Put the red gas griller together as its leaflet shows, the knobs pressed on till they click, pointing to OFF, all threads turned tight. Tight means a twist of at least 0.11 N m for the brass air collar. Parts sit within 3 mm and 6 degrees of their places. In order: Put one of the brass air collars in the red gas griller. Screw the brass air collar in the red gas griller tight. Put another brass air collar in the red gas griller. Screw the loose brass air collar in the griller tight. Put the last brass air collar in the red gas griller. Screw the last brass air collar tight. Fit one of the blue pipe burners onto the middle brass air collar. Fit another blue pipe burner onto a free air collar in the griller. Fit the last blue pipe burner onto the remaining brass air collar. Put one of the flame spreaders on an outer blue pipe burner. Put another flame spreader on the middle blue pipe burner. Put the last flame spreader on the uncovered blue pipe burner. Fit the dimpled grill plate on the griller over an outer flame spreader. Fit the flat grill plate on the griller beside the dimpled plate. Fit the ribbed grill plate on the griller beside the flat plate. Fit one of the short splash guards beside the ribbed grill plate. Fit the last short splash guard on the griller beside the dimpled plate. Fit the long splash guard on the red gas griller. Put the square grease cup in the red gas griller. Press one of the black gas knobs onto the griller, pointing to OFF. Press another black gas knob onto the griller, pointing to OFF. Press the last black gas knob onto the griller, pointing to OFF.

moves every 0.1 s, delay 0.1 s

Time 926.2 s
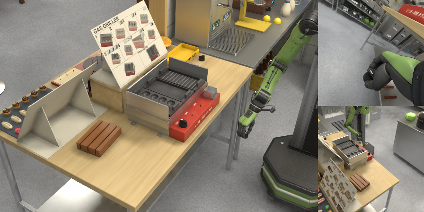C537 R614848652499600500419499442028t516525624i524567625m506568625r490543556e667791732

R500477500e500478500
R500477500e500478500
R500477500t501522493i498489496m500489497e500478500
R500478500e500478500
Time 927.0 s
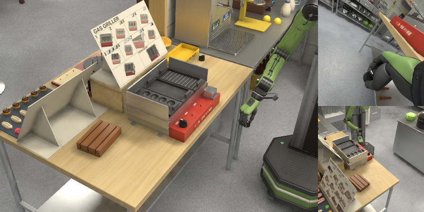C537 R614829652499600500419499442028t515525624i524567625m507568625r490543556e667771732

R500477500e500478500
R500476500e500478500
R500477500e500478500
R500477500e500478500
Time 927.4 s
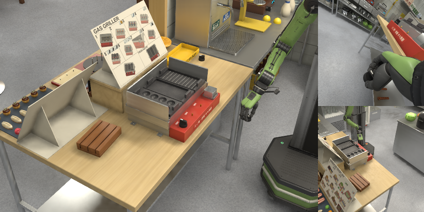C537 R614819652499600500419499442028t515525624i524567625m507568625r490543556e668762732

R500477500e500478500
R500476500e500478500
R500478500e500478500
R500479500e500478500
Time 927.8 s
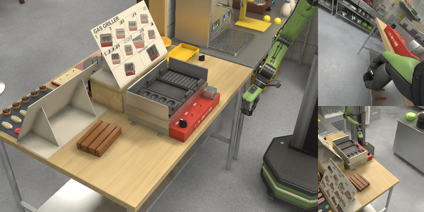C537 R614810652499600500419499442028t515525624i524567625m507568625r490543556e667752732

R500477500e500478500
R500476500e500478500
R500476500e500478500
R500477500e500478500
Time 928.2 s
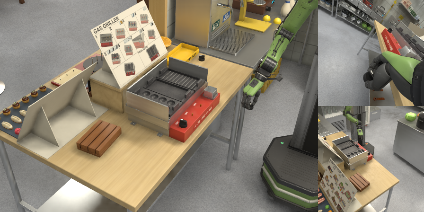C537 R614800652499600500419499442028t515525624i524567625m507568625r490543556e667742732

R500477500e500478500
R500479500e500478500
R500478500e500478500
R500477500e500478500
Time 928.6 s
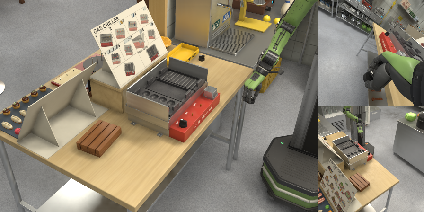C537 R614791652499600500419500442028t515525624i524567625m507568625r490543556e668733732

R500476500e500478500
R500478500e500478500
R500481500e501479499
R500485500e501480498
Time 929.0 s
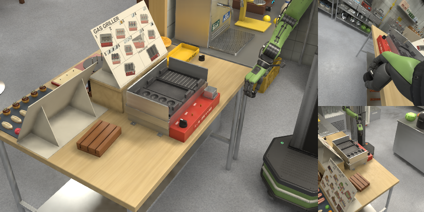C537 R614781652499600500419499442028t515525624i524567625m507568625r490543556e668723732

R500488500t503522494i498489497m499488496e501485499
R500492500e500491499
R500495500
hold
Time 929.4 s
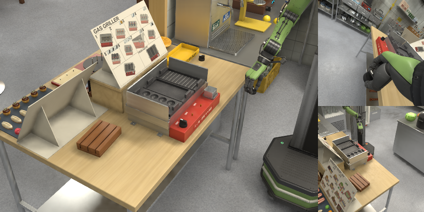C537 R614777652499600500419500442028t516524624i524567625m506568625r490543556e668717732

hold
hold
R499485501500503500500
R497471503500506500500
R493466507499511499500
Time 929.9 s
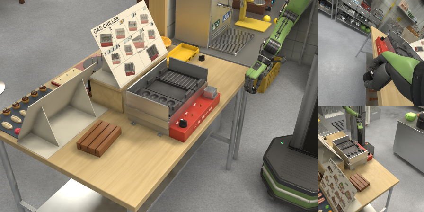C537 R614775653500600500418500443028t516524624i523567625m506568625r490543556e667716733

R490470510498516498500
R489475511497518497500t501523493
R489481511498518497500
R489486512498518498500
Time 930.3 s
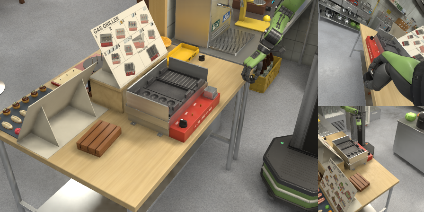C537 R610762656502600497408500461028t516524624i523567625m506568625r490543556e661713736

R488487511498518498500
R488490511498518498500
R489491511498518498500
R489492511498518499500
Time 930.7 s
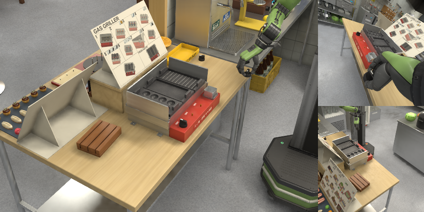C537 R606757661504600493401503486028t516524624i523567625m506568625r490543556e655710738

R489492511498518499500
R490493511497519500500
R490494511497518500500t500522493m500489495
R490494511498518500500
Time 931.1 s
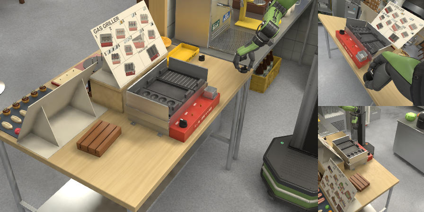C537 R601754665503599488401504513028t516524624i523567625m506568625r490543556e651708738

R490494511498518500500
R490494510497518501500
R491495510497518502500
R491495511497518502500
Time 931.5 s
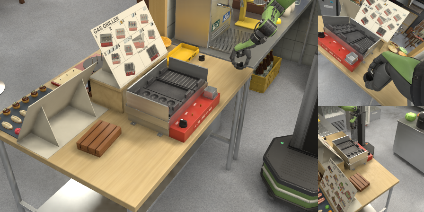C537 R598752669499599485407504535028t514524624i523567625m506568625r490543556e648707737

R491495511497518502500
R491495510497518502500
R491495510497518503500
R492495510497518503500
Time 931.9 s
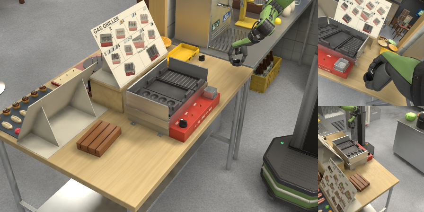C537 R593750674490598481421504561028t514524624i523567625m506568625r490543556e646706736

R492495510497517504500
R492495510496517504500
R492494510496517505500
R492494510496517505500
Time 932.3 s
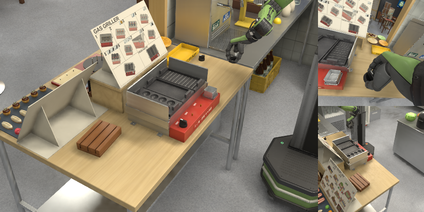C537 R589748678480596479439504579028t514524624i523567625m506568625r490543556e644705735

R491494509497517505500
R492493509497518505500
R492492509497517506500
R492492509496517507500
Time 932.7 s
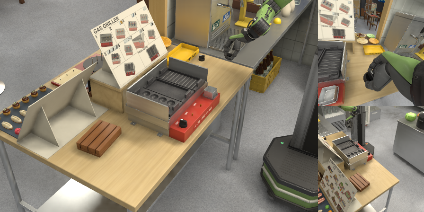C537 R585745682468593481461505592028t514524624i523567625m506568625r490543556e642704734

R493493509497516506500t503522494i499490497
R496495506498510504500
hold
hold
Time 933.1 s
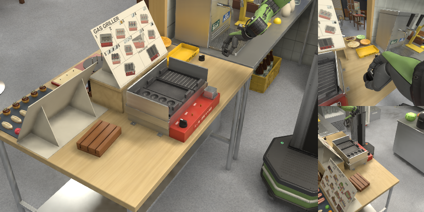C537 R582743685457589485480507598028t515524624i524567625m506568625r490543556e640704733

hold
B503500498
B512500494
B524500486
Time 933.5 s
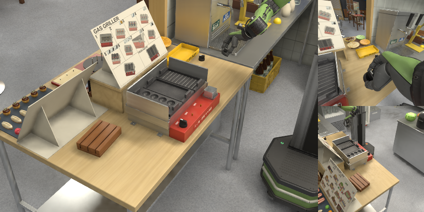C537 R582742685456589485481507598028t515524624i524566625m506568625r490543556e640703733

B537499479
R497502497 B547499473
B556498469
B562498466
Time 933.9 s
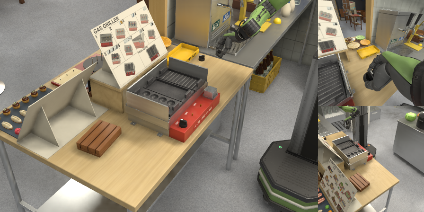C537 R574742682455589487486507599028t515524624i524566625m506568625r490543556e634703726

B566498464
B566498464
B564498464
B559498467
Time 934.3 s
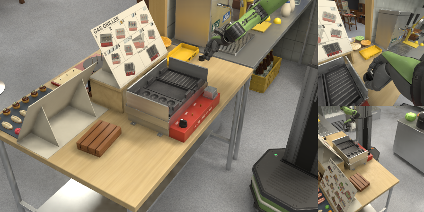C537 R556743675454589493498507600028t515524624i524566625m506568625r490543556e622703714

B551498472
B541499477
B529499485
R502498501 B517500491
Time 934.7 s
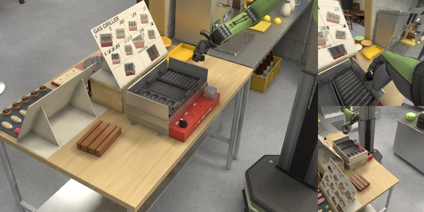C537 R544743673454589496505507600028t515524624i524566625m506568625r490543556e612703705

B506500501
B500500514
B499500530
R501499499 B500500546
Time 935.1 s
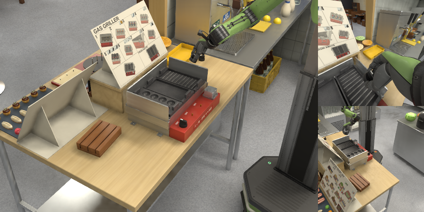C537 R541742668454589496504507600028t515524624i524566625m506568625r490543556e609703702

R499500497 B500500559
B500500568
B500500571
R501499500 B500500569
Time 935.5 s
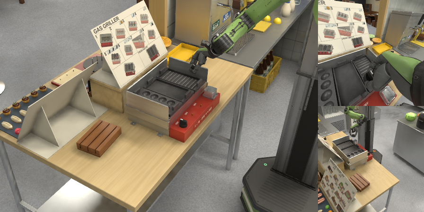C537 R539742641456589487486507599028t515524624i524566625m506568625r490543556e601703688

B500500563
B500500553
B500500539
R500500501 B500500522
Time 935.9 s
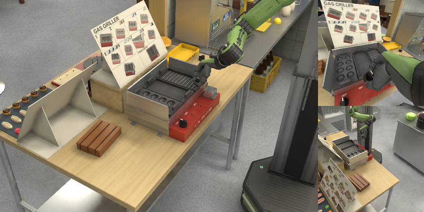C537 R542742615459589480469507595028t515524624i524566625m506568625r490543556e595704670

hold
R501500502
hold
R500500500
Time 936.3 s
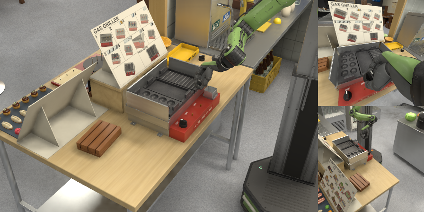C537 R543742612459589479467507594028t515524624i524566625m506568625r490543556e594703667

hold
hold
hold
R499514499502503495500
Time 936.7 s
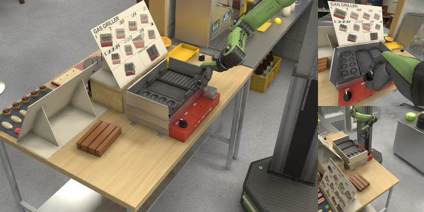C537 R543742612459589479467507594028t515524624i524566625m506568625r490543556e594703667

R499528498505506490500
R499534496507507487500
R498532496507506487500
R498530497507507487500t501523494m500489496
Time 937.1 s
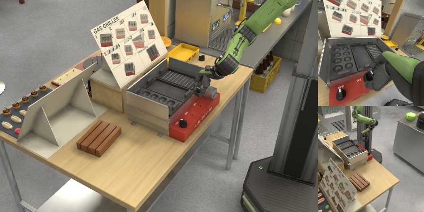C537 R543754611471595489475504597028t515524624i524566625m506568625r490543556e596707659

R499527499507508487500
R499523499507508488500
R499520499506508488500
R499518499505508490500
